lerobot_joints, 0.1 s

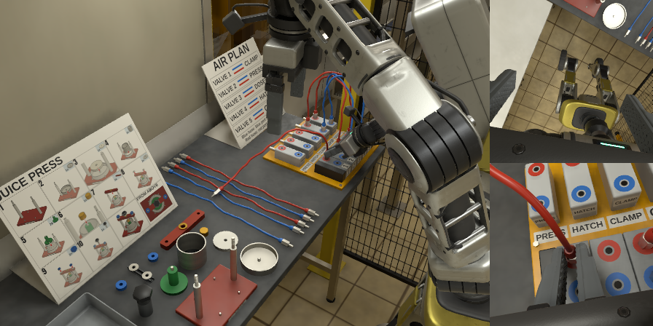R joints 113 103 -146 130 -164 47 -104, 373 -412 74, 68 -18 -71, -25 -97 1, 12. L joints 162 23 -128 68 149 -115 36, 358 183 563, 0 0 -100, 0 -100 0, 110. Torso joints 468. Base. Camera 183 828 952, 28 -75 -60, -93 -36 0
{"right_j1.pos": 112.9, "right_j2.pos": 102.6, "right_j3.pos": -146.1, "right_j4.pos": 130.4, "right_j5.pos": -164.1, "right_j6.pos": 47.0, "right_j7.pos": -103.8, "right_grip.pos": 10, "left_j1.pos": 161.9, "left_j2.pos": 22.6, "left_j3.pos": -127.8, "left_j4.pos": 68.0, "left_j5.pos": 148.8, "left_j6.pos": -114.8, "left_j7.pos": 36.0, "left_grip.pos": 100, "t1.pos": 468.1, "forward.pos": 0.0, "left.pos": 0.0, "turn_left.pos": 0.0}

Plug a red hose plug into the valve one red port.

{"right_j1.pos": 111.1, "right_j2.pos": 102.4, "right_j3.pos": -143.4, "right_j4.pos": 130.4, "right_j5.pos": -160.4, "right_j6.pos": 47.3, "right_j7.pos": -106.0, "right_grip.pos": 24, "left_j1.pos": 162.0, "left_j2.pos": 22.6, "left_j3.pos": -127.8, "left_j4.pos": 67.8, "left_j5.pos": 148.9, "left_j6.pos": -115.0, "left_j7.pos": 35.9, "left_grip.pos": 100, "t1.pos": 467.6, "forward.pos": 0.0, "left.pos": 0.1, "turn_left.pos": 0.0}
